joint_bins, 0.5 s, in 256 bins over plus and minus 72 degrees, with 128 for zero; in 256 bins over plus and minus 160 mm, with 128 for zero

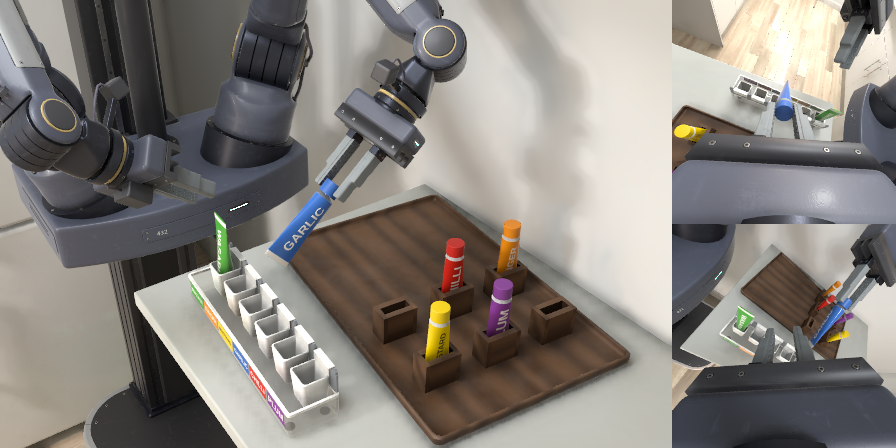R joints -25 16 -33 117 46 64 16, 374 -87 252, -1 79 -62, 77 40 50, 26. L joints -36 35 -49 98 57 75 73, 469 65 256, -1 -76 -65, -96 -17 21, 25. Torso joints 580. Base. Camera 1215 -418 782, -70 45 -55, 55 83 -2

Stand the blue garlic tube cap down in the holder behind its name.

161 155 129 110 165 186 146 61 151 132 151 148 169 155 95 50 128 128 128 128
